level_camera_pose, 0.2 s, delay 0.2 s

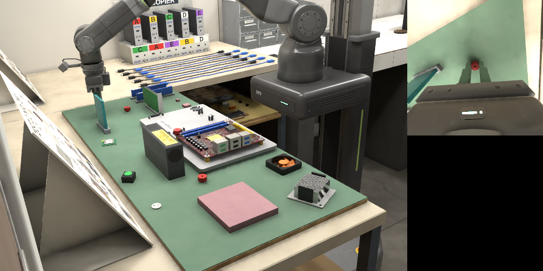R -357 448 1259, 0 100 0, -18 0 98, 18. Base. Camera 483, -2 41 91, 100 6 0
R411612565500600500482500598018 B500500500

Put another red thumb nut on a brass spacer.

R422606560500600500462500592000
